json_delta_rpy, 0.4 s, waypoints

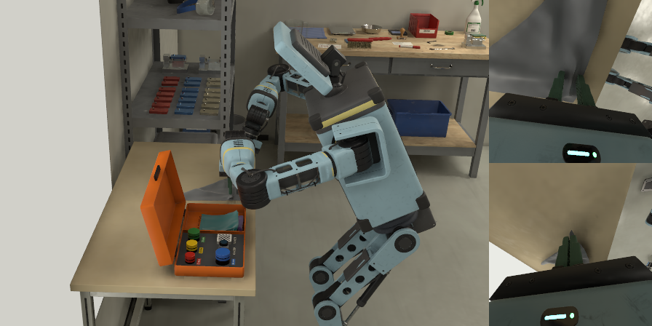R 441 -147 32, 34 35 -87, -93 -1 -36, 2. L 441 23 15, -1 -13 -99, -100 -1 2, 23. Base. Camera 379 2057 1052, 1 -91 -41, -100 -3 3

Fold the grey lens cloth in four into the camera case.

{"right": {"position": {"x": 0.1, "y": 0.0, "z": 0.0}, "grip": 0.02}, "left": {"position": {"x": -3.3, "y": 0.0, "z": -1.0}, "rotation": {"roll": 0.0, "pitch": 0.1, "yaw": 0.0}, "grip": 0.15}, "base": {"forward": 0.1, "left": 0.2, "turn_left": 0.0}}
